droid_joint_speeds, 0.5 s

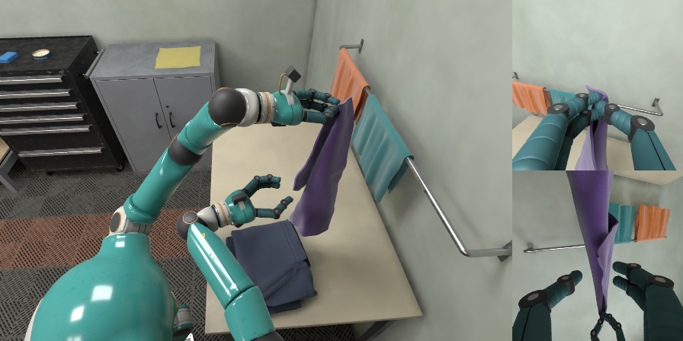R joints 156 44 -72 115 42 -99 0, 520 60 1220, 99 14 -4, -14 99 0, 43, tips 0 -31 145, 12 29 147, -12 30 146. L joints 166 44 -60 56 -127 86 -50, 637 88 1433, 98 -1 -21, -1 -100 1, 0, tips 0 5 143, 12 -3 146, -12 3 144. Torso joints 303. Base. Camera 318 -354 1802, 21 64 -74, 95 -32 0

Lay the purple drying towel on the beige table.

[-0.09, -0.04, -0.06, -0.24, -0.13, 0.21, -0.10, 0.79, 0.000, 0.014, 0.000, 0.000, -0.013, 0.000, 0.000, -0.011, 0.000, 0.00, 0.00, 0.00, 0.00, 0.00, 0.00, 0.00, 1.00, 0.000, 0.000, 0.000, 0.000, 0.000, 0.000, 0.000, 0.000, 0.000, 0.000, 0.000, 0.000, 0.000]
